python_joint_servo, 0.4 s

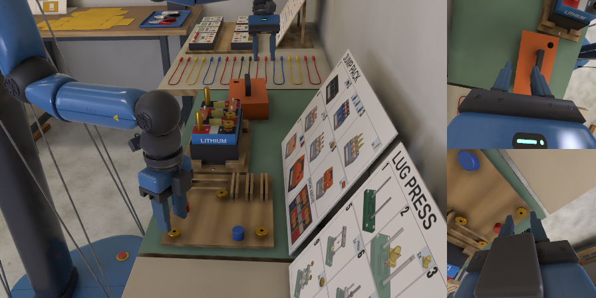R joints 31 3 93 0 -96 4, 398 -410 57, 0 0 -100, -58 -81 0, 36. L joints 9 37 57 24 -98 81, 636 218 161, -2 -41 -91, -100 4 0, 40. Torso joints 843. Base. Camera 513 -1028 570, -1 86 -51, 100 -1 -4
right.servo_j([0.547, 0.045, 1.621, -0.001, -1.667, 0.073])
right.gripper.move(0.036)
left.servo_j([0.165, 0.645, 0.993, 0.415, -1.716, 1.414])
left.gripper.move(0.040)
torso.move(0.843)
base.move(0.000, 0.000, 0.000)

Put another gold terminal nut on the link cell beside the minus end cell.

right.servo_j([0.545, 0.045, 1.589, -0.002, -1.627, 0.074])
